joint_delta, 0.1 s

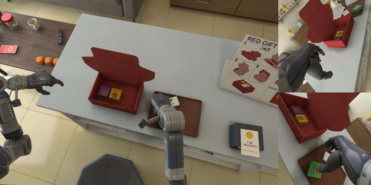R joints 63 39 -62 109 49 -85 -10, 472 -223 116, 1 0 -100, 87 50 1, 72, tips 15 3 124, 21 90 126, 4 90 125, -13 91 122, -28 92 108. L joints 54 31 -27 107 59 -104 -41, 444 269 154, 10 -10 -99, -70 70 -15, 41, tips 15 -8 124, 15 -85 125, 7 -44 74, -10 -40 66, -21 -39 59. Torso joints 588. Base. Camera 202 -251 952, 37 14 -92, 26 -96 -4

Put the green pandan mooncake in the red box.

R575505495454587499339501m500500500r500500500l500500500 L500501500500500500500499t500500500i500500500m500501499r500500500l500500499 B500500500
